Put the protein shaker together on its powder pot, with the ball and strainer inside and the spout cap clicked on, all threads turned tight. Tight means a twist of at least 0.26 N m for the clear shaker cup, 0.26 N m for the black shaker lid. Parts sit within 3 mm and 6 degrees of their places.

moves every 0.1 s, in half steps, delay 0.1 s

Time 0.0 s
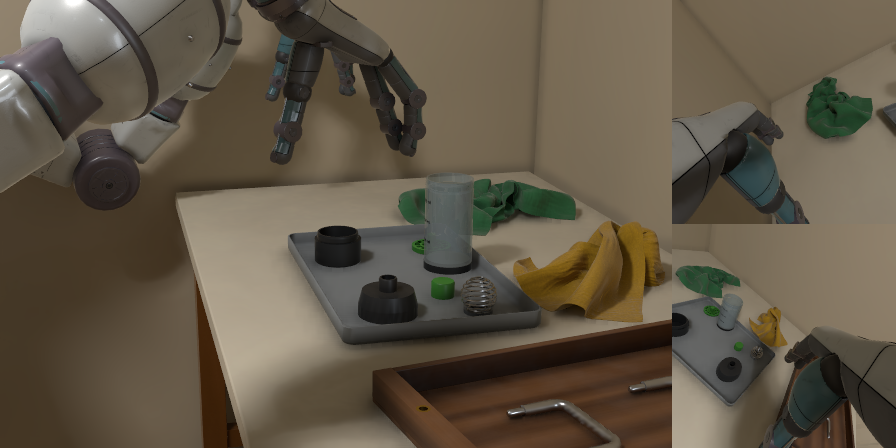C517 R506562523499600501590500543119t521486652i530630654m506630655e415557434 L492573693500600500410500457119t521514652i530370654m506370654e400609690

hold
R500494500 L500492500
R499478498e500486500 L500476500e503480491
R497458499e500468500 L500458500e502464487
R497446499e497450499 L497446499e502452487
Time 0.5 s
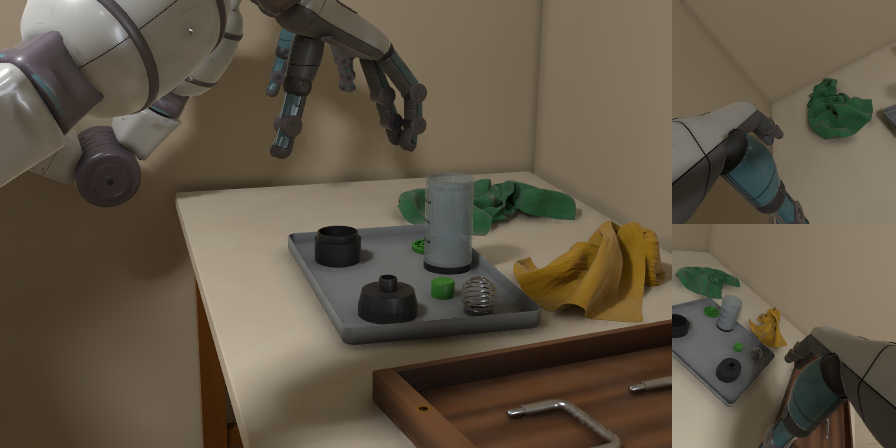C517 R506558523500600501590500543119t521486652i530630654m506630655e415553434 L493568693500600500410500457119t521514652i530370654m506370654e401605688

R497448499e497444499 L497446499e503452489
R500452500e495448497 L500452500e502456487
R503464501e496456499 L503466501e498464486
R504482501e497474499 L503486501e494478487
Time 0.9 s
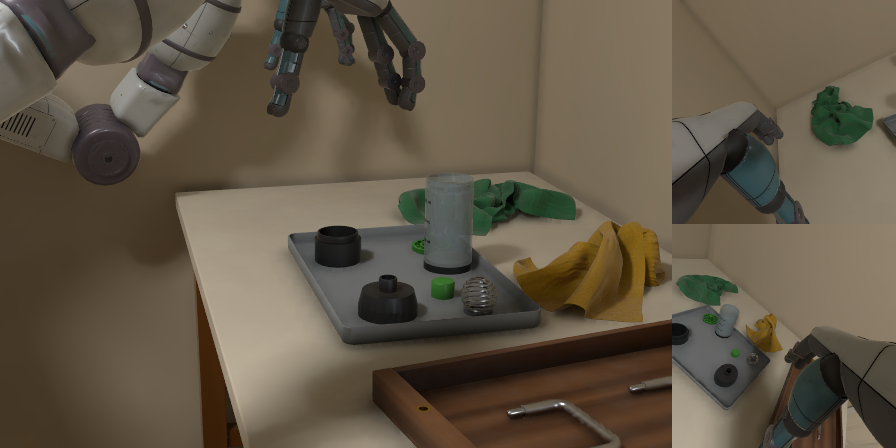C517 R506549523500600501590500543119t521486652i530630654m506630655e414544434 L492559693500600500410500457119t521514652i530370654m506370654e401597686

R502496499e500494500 Le495494491
R500504500 L500504500
hold
L500498500
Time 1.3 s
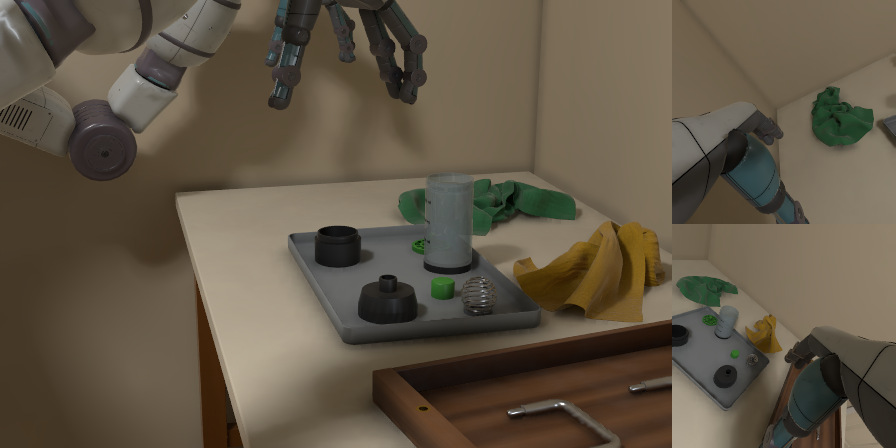C517 R506548523499600501590500543119t521486652i530630654m506630655e414541434 L492558693500600500410500457119t521514652i530370654m506370654e400594684

hold
R506506504500498500500t500503501i500497501m500497500 L505502490497498499500t500497501i500503501m500503500e500500500
R518522515500490500500t500506501i500493501m500493500 L515506470492494496500t500494501i500507501m500507500e498500501
R532538527500484500500t500510501i500490501m500490500 L525512450485490492500t500491501i500510501m500510500e496502501
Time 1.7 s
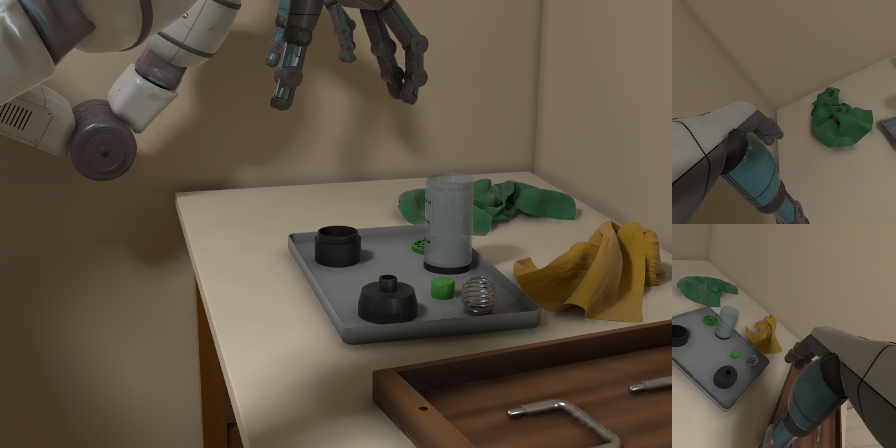C517 R507548523499600501590500545119t521488652i530628654m506628654e414540434 L493558692501600499410500456119t521512652i530372654m506372654e401594684

R542550537500478500500t500510500i500490500m500489500 L533516434480486490500i500510500m500511500e495504504
R545556542500474500500t500510500i500491500m500489500 L535518427479484488500t500495500i500503500m500505500e495506504
R545556542501474497500t500510500i500491500m500490500e518388530 L533516428479484488500t500499500i500499500m500501500e495506504
R545554540501476497500t500511500i500490500m500490500 L532516431479486488500t500490501i500505500m500502500e495506504
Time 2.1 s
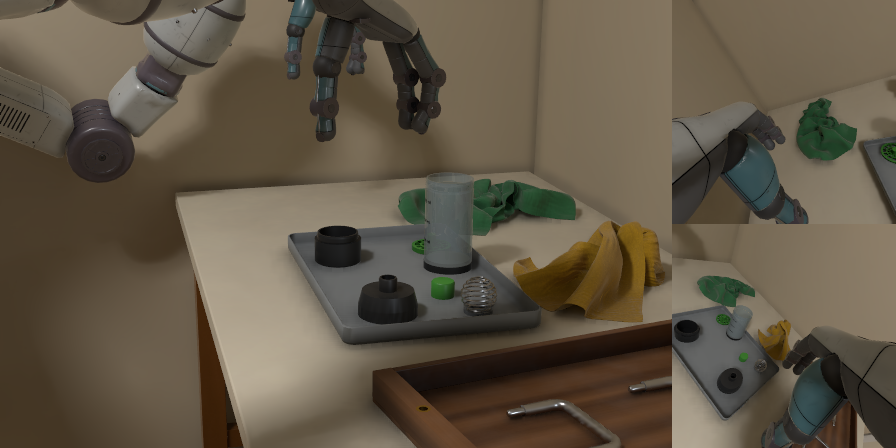C517 R515559531499600499581501558093t522501653i530614655m506614654e413517435 L500561677509599487415500447100t522503653i530382655m506382654e400595685

R544552538502478499500t500506500i500491500m500495500 L533518432481486487500t500498500i500501500m500502500e493506504
R545554540502476499500t500505500i500497500m500495500 L534518430480484485500t500496500i500501500e493506504
R546556544504474499500t500499500i500501500m500499500 L535516427480484483500t500502499e494504506
R547558546504474499500t500510500i500495500m500496500 L534518426480484483500e496502506
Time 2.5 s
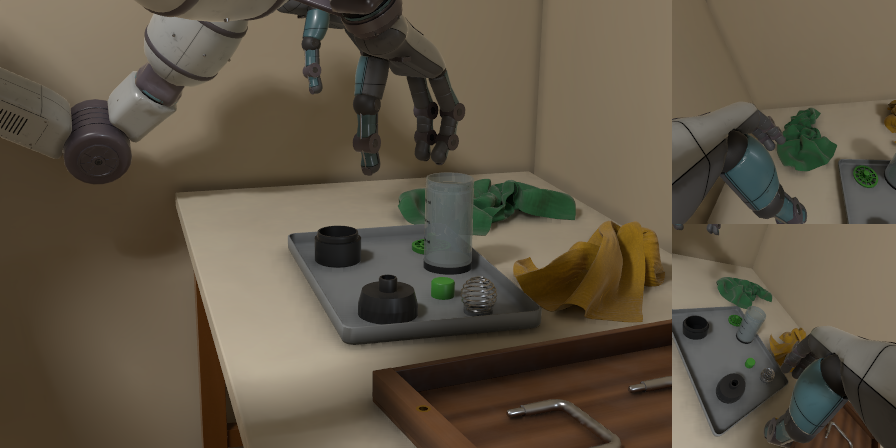C517 R524570539499600499570501571076t522510653i530605655m506606654e421502444 L508565662520595475421500438094t522498654i530384655m506384654e399596686

R549560545502474499500t500502500i500498500m500498500 L536520423480484483500e496500508
R549562547501472497500t500507500i500496500m500497500 L537520420480484483500e498498507
R550564549501472497500t500498500i500501500m500499500 L535522421479484482500e498496507
R552564548502472499500 L534520419480482479500e500494506
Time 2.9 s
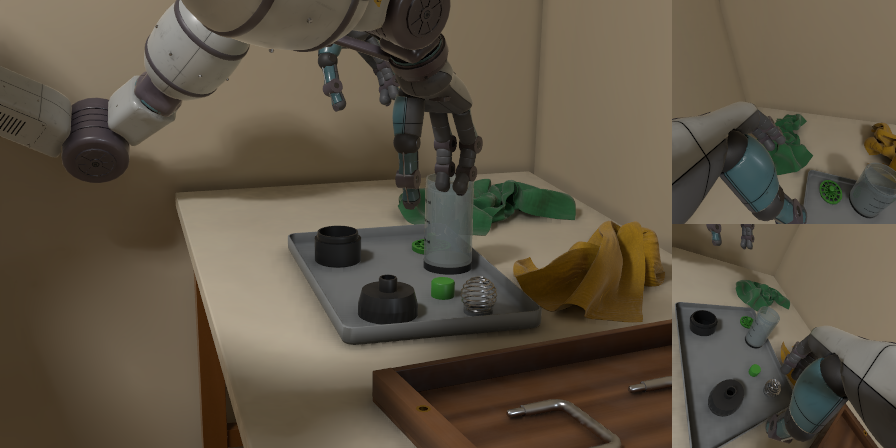C517 R534582548499600500555501583068t522515653i530602655m506604655e434501456 L516569646534588466429500429096t522500653i530384655m506384654e398595687

R552566550502472499500 L534522424479482475500e498508494
R554570550502470499500t500499500 L531526433479480473500e494536470
R552566548501472497500 L525530441479478473500e488556451
R543556541501476497500 L519530449478478471500
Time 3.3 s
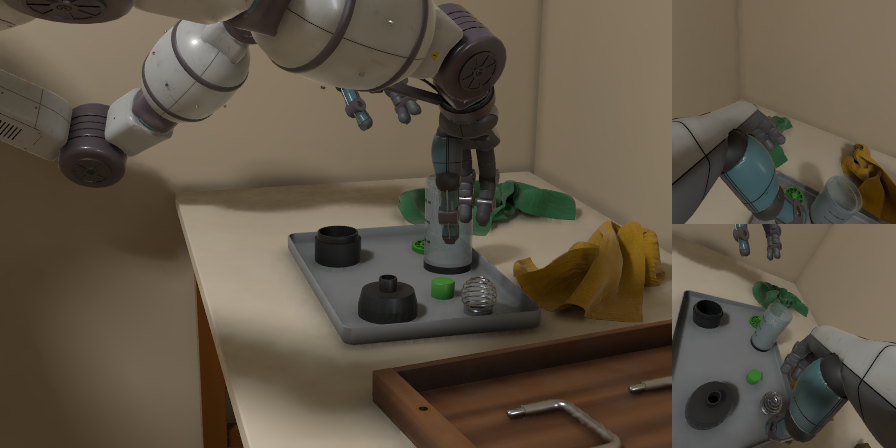C517 R546597558499600500535501594070t521513653i530603655m506603655e452510474 L524574629556573460441500419096t522500653i530384655m506384654e398600682

R528536529501484497500 L517528455479478469500
R511516513 L514530460481476468500
R503502503500498500500 L514528460484476470500
L514530460486476469500e479550442
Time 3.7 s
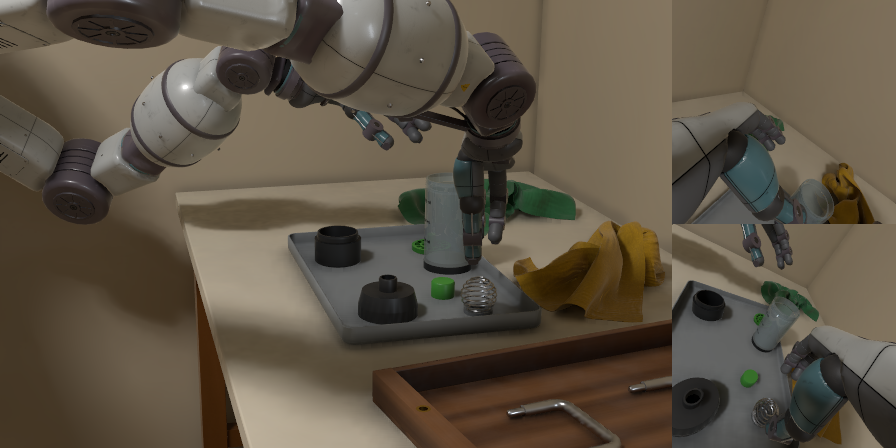C517 R550602562500600500528500596070t521513653i530603655m506603655e457514480 L528579622574555461454499411096t522500653i530384655m506384654e394610673

R500500500 L516532459487476468500e481544441
L517532463489476468500e488530456
L515528461490480470500e499508477
L513522468492484475500e508492497
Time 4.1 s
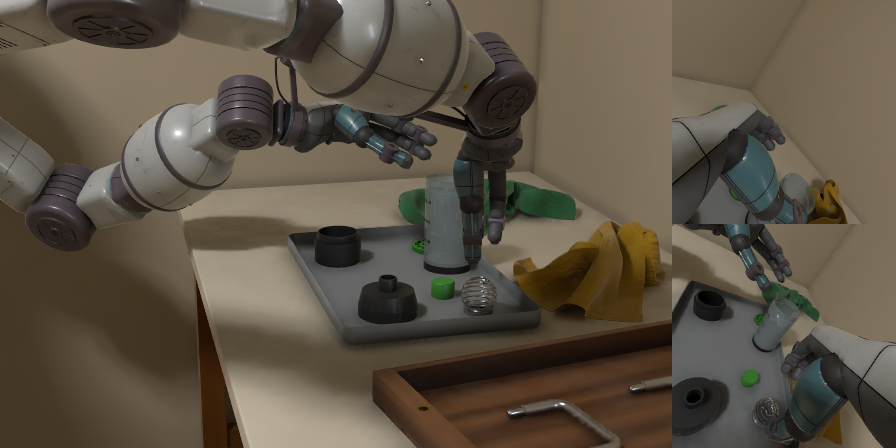C517 R550602562500600500527500596070t521513653i530603655m506603655e457514480 L533584613591532472470500405096t522500653i530384655m506384654e391619661

L508514480494490483500e511490501
L504508492497494492500e507494502
hold
hold
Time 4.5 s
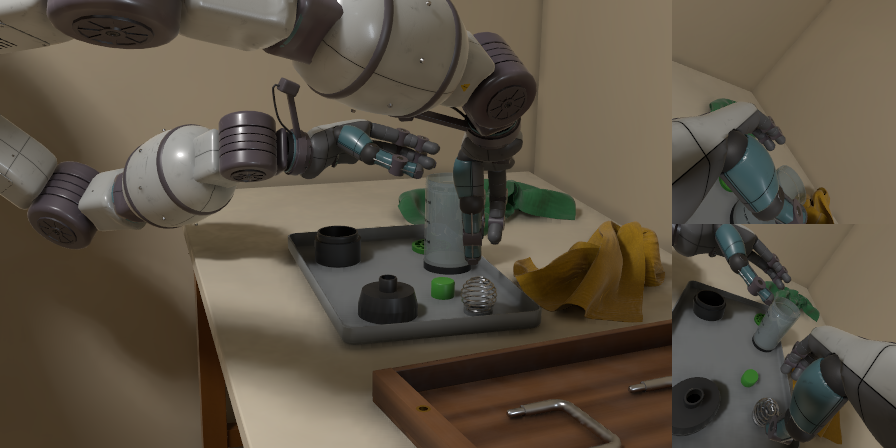C517 R550602562500600500527500596070t521513653i530603655m506603655e457514480 L534586610594524476475500403096t522500653i530384655m506384654e393617662

L500500500
R501508496 L505508496e503496503
R501526489 L515526493e510484511
R501544485502500499500 L524546490e512482511
R503560489 L530562488e509490501
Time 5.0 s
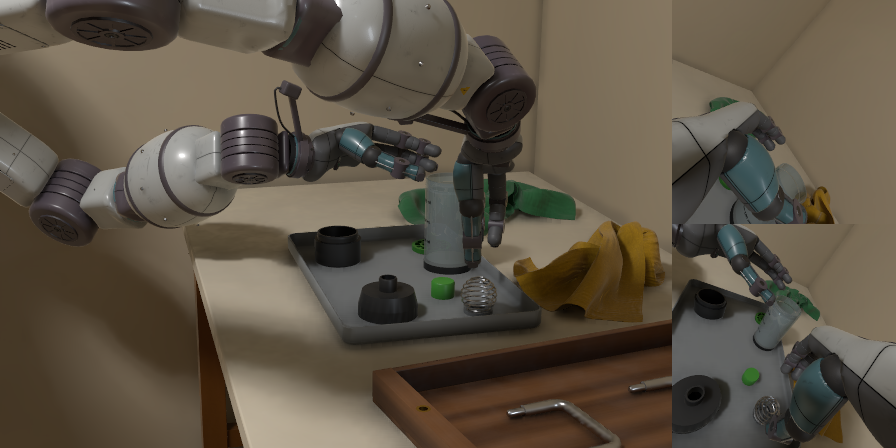C517 R550604561500600500527500596070t521513653i530603655m506603655e457515480 L535588610594524476475500403096t522500653i530384655m506384654e394616662

R502564493 L530568488e509494495
R501552497 L526568489e507494496
R500532500 L519558494e506490500
L513546496e508488504
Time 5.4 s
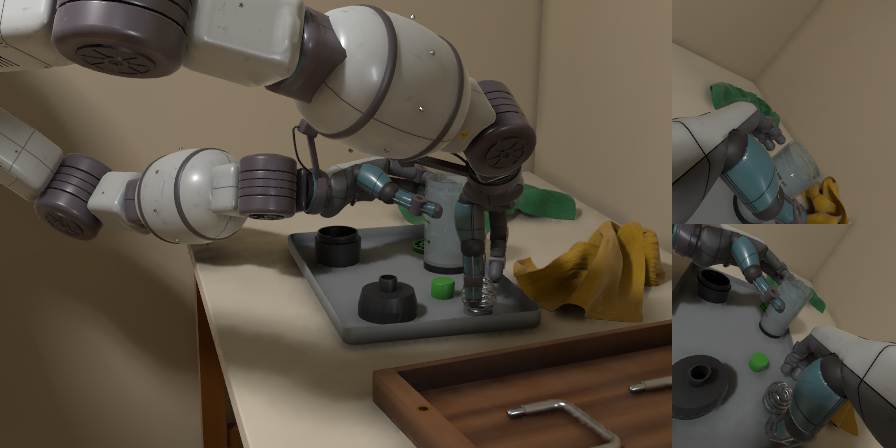C517 R550616559500600501527500596070t521513653i530603655m506603655e458521480 L541601607594524476475500403096t522500653i530384655m506384654e396614662

R500502500 L510530499e509486508
hold
hold
hold
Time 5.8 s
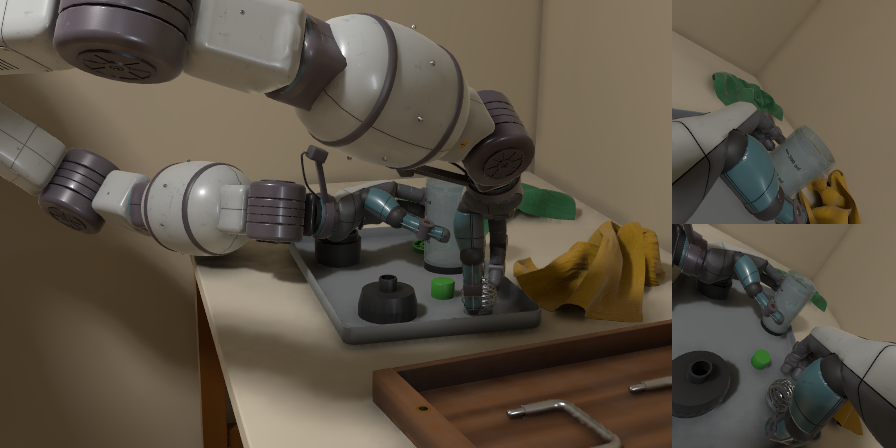C517 R550618559500600501527499596070t521513653i530603655m506603655e459521480 L544608607594524476475500403096t522500653i530384655m506384654e397612663

Rt500503500i500498500m500497500 Lt500495500i500501499m500503500
Rt500507500i500494500m500493500 Lt500491500i500505499m500507500
Rt500510500i500491500m500490500 L500502500t500489500i500508500m500509500
Rt500511500i500490500m500489500 Lt500489500i500510500m500510500
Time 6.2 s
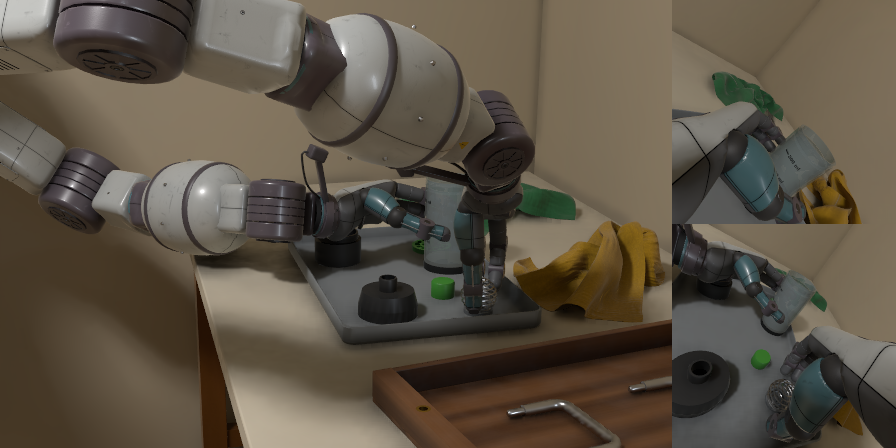C517 R550618559500600501527499596062t522517653i530599655m506599655e459521480 L543608607594524476475500403085t522494653i530387654m506389654e397612663

Rt500510500i500489500m500489500 Lt500489500i500510500m500511500
Rt500509500i500489500m500494500 Lt500489500i500511500m500511500
Rt500497500i500494500m500495500 Lt499502500i500511500m500511500
Rt500504499i500495499m500498499 Lt500501500i500500501m500501500
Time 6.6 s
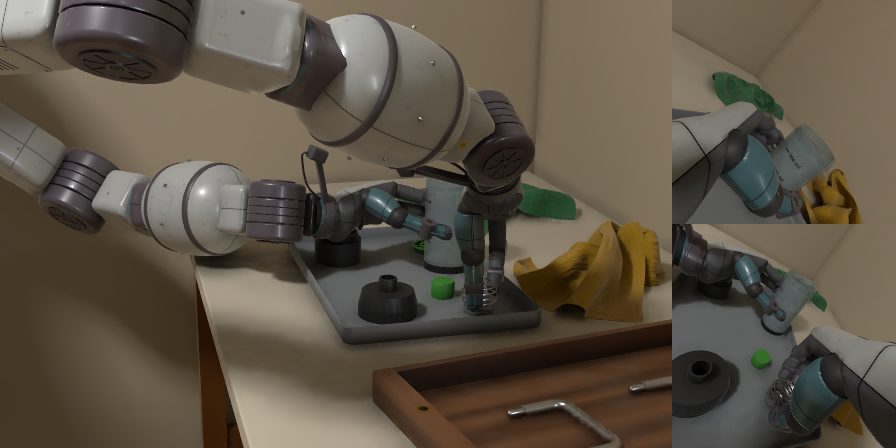C517 R550618559500600501527499596043t521525654i530588656m506587655e459521480 L543609607594524476475500403066t521487653i530401655m506400655e397612663

Rt502518496i500489497m500495498 Lt501487499i500504500m500502499
Rt503532492i500482495m500493497 Lt502471496i500510498m500504498
Rt503535490i499479494m500491497 Lt502463493i500521496m500510497
Rt503535490i499477493m500489497 Lt502466494m500511498
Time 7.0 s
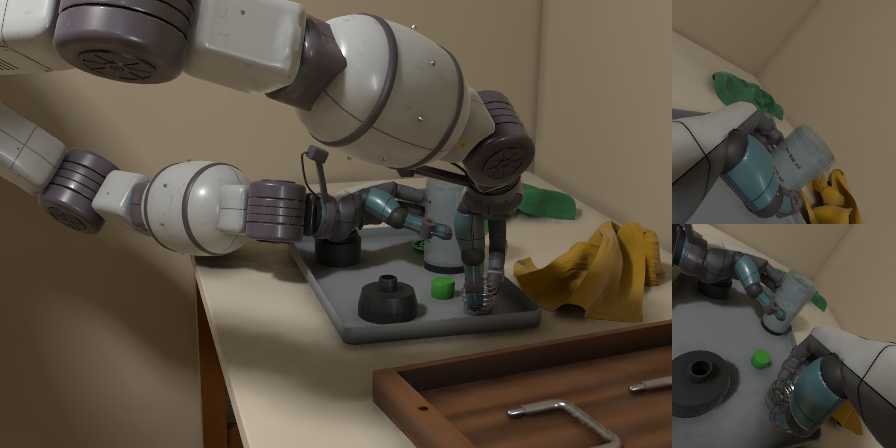C517 R550618559500600501527499596039t521527653i530587655m506586654e459521480 L543609607594524476475500403063t522483653i530400654m506399654e397612663

R500490500 L500490500t502465493i500524496m500514497
R500468500t504534490m501489497 L497470499500502500500
R497442503501504504500 L489458493502508506500e504486520
R494418506504516511500 L472462486505516515500e501482535
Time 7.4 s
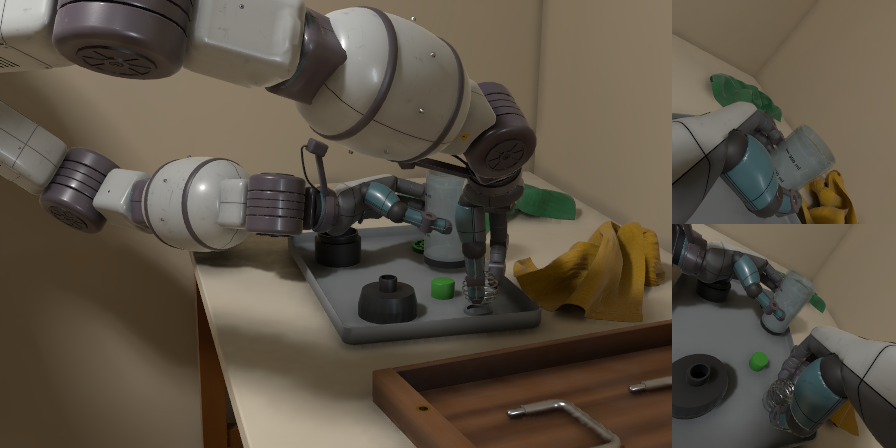C517 R550612559499600501528499596039t521527653i530587655m506585654e458519479 L543604606593526474473500404063t521484653i530401654m506400654e398611664

R490414509507528521500t504533491m501490497 L459470478507522521500e497482547
R487422511511536528500 L453478473508526523500e497482549
R487438511514540531500t504532491i499478494 L455482471510528524500e499478547
R488444508518540530500t503531491i499479494e484492476 L455484471513528525500e502472544
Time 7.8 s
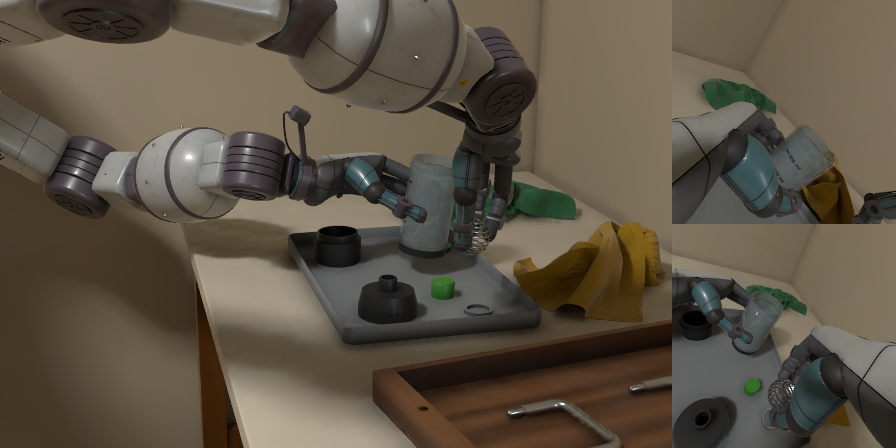C517 R547596562483598510550500586039t521527653i530587655m506585654e455511477 L533600600582541461457500410063t521484653i530401654m506400654e397607673

R486444509520540527500m500491497e479498467 L456484470514528525500e507466540
R484446508521540525500t503530492 L459486471514528525500e512462536
R484444509522538522500 L469482476516528524500e517454532
R484446509524538522500 L482482483518530523500e522448529
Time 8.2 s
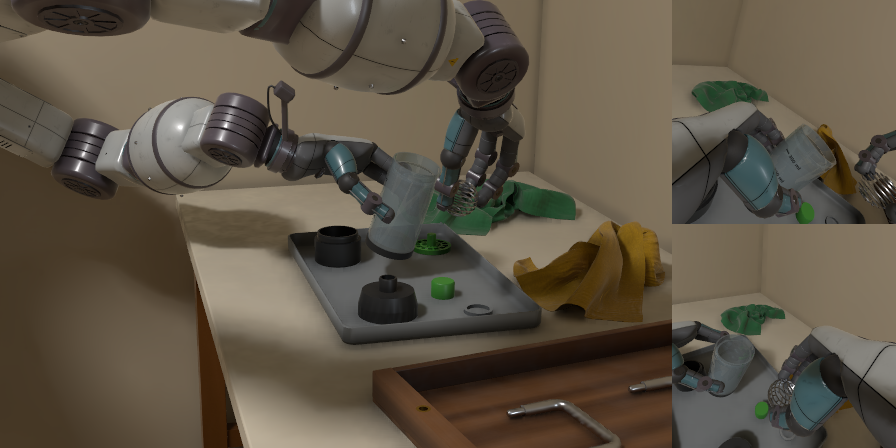C517 R544586565472592528570500571039t521527653i530587655m505585654e451510472 L525598595568557453443500418063t521484653i530401654m506400654e398602679

R484448509525536519500 L493482485518530522500e525442523
R483452506525536517500 L505484490520530521500
R480464511521532514500 L513482494521530520500
R478488522516522510500 L520482496521530520500
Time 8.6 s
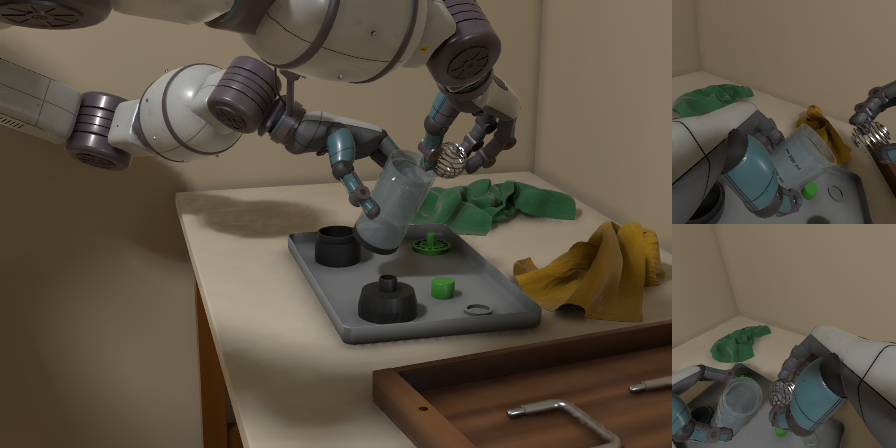C517 R540574568471580553588500548039t521527653i530587655m505585654e443508462 L524595591545574450425500434063t521484653i530401654m506400654e405587684

R483506526509512503500 L523484499523530520500
R493510517 L525486500525530517500
L523486499523528513500e531434492
L518486498518522511500
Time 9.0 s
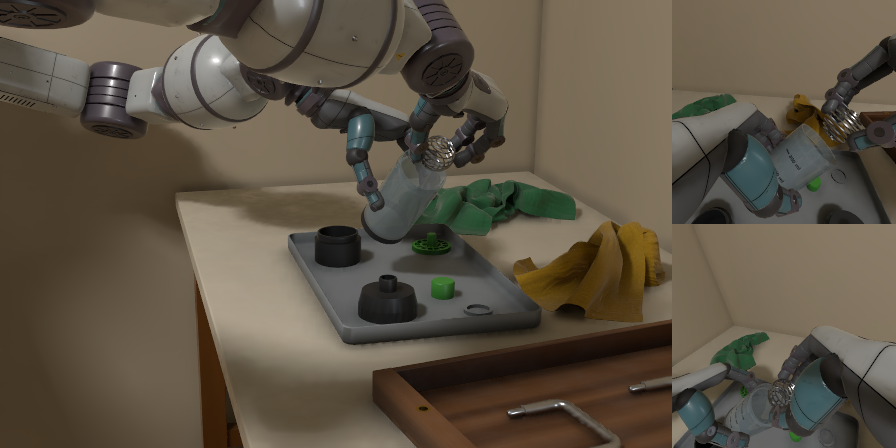C517 R538575572473577558590500543039t521527653i530587655m505585654e442508461 L527593591526585455414500449063t521484653i530401654m506400654e410577683

L512488498513514506500t504464493i499523496m500513498
hold
L500500500503502501500
L501502502500500500500
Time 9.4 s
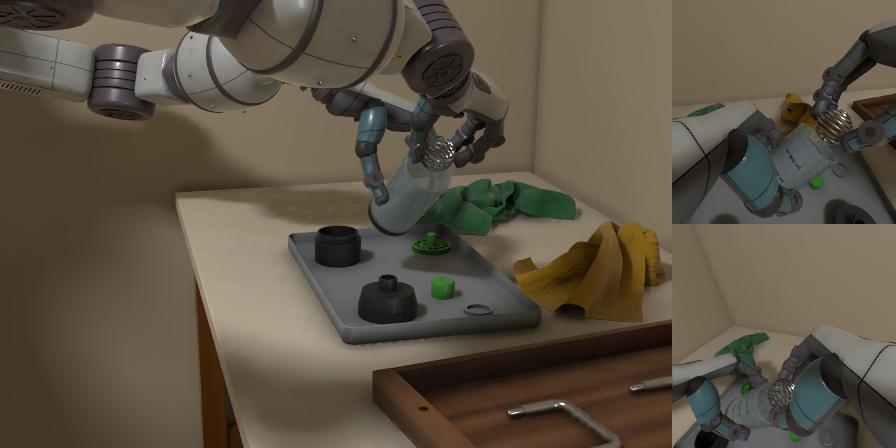C517 R538575572473577558590500543039t521527653i530587655m505585654e442508461 L529592591519590460410500457063t522484653i529401654m505400654e414569682

L500500500
R499502503501500502500
R497508505
R496516508
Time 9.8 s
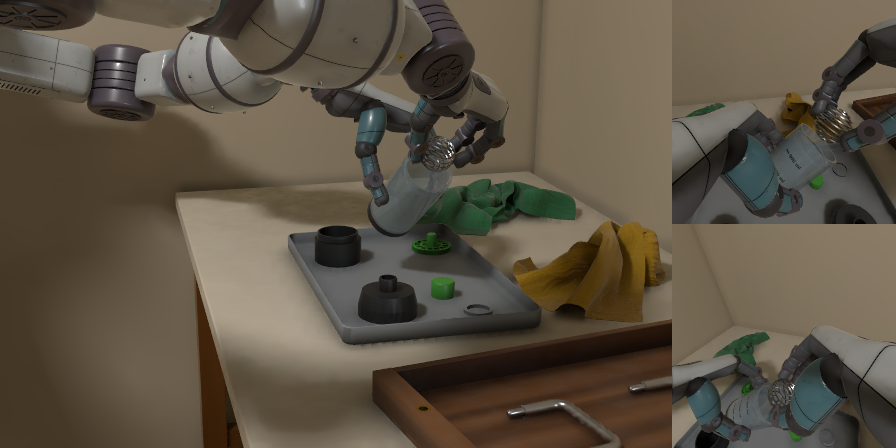C517 R538575572472577558590500543039t521527653i530587655m505585654e442508461 L529592591519590460410500457063t523484653i529401654m505400654e414570682

R497518509
R496514508
Re501510497
L500498500t501464492
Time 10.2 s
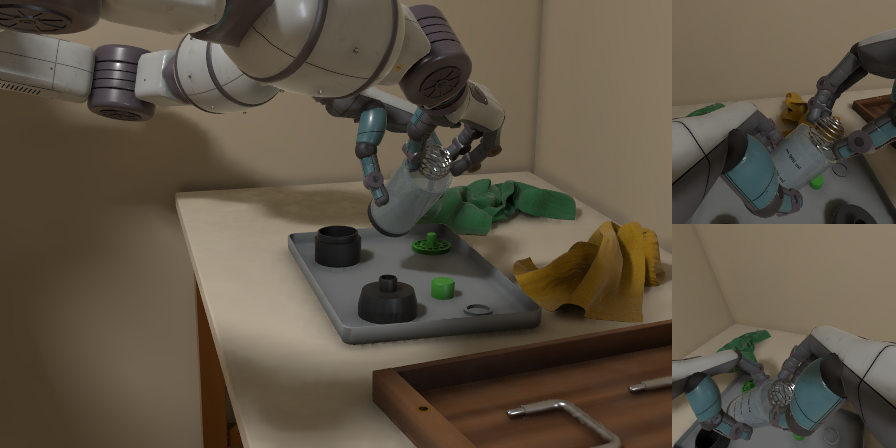C517 R537578574472577558590500543039t521527653i530587655m505585654e443510462 L529592591519590460410500457063t523484653i529401654m505400654e413570682

hold
hold
Rt501517497i500489498m501495499
Rt500502500i500499500m500499500
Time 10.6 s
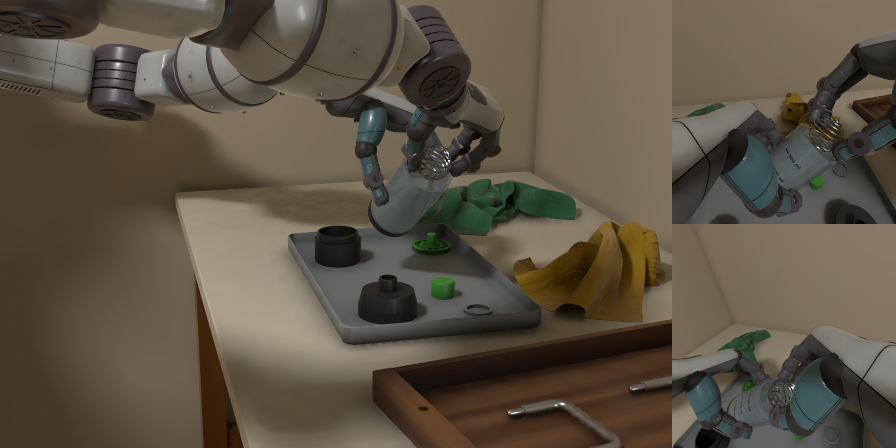C517 R537578573472577558590500543040t521526653i530587655m505585654e443510462 L529592591519590460410500457063t522484653i529401654m505400654e413569682

R500500500t500499500i500501500m500501500
hold
Ri500501500m500501500
Rt500500499m500501500
Rt500496500i500504500m500505500
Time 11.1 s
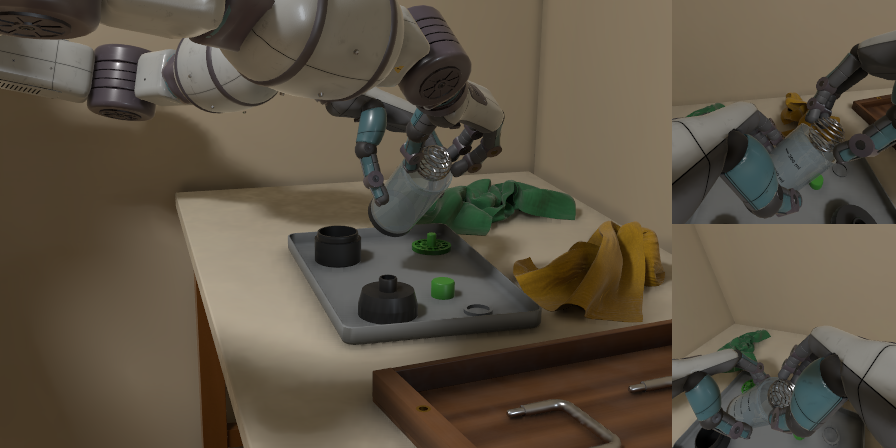C517 R537578573472577558590500543044t521524653i530590655m505587654e443510462 L529592591519590460410500457063t522484653i529401654m505400654e413569682

Rt500493500i500508500m500510500
Ri500508499
Rt500497500i500504499
Ri500501500
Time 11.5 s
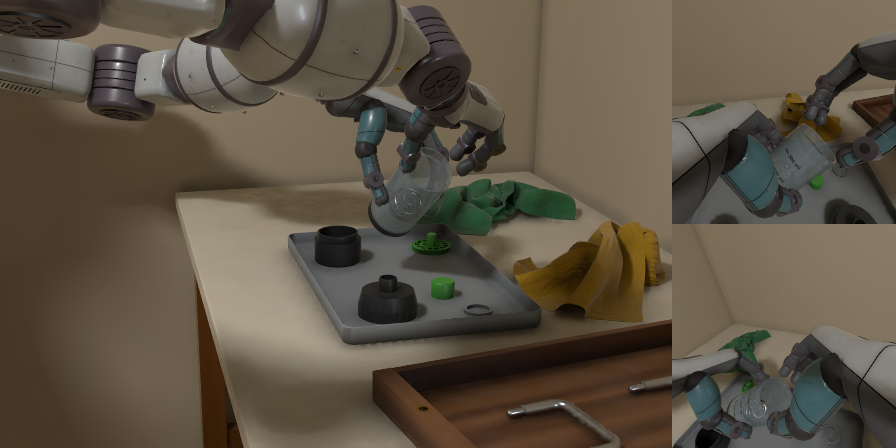C517 R537578573472577558590500543058t521518653i530597655m505597655e443510462 L529592591519590460410500457063t522484653i529401654m505400655e413569682

Rt500501500m501500500
R504494494 L496500501497496499500
R511480482500498500500 L491502499492488496500
R514468491496492499500 L483506499487480494500
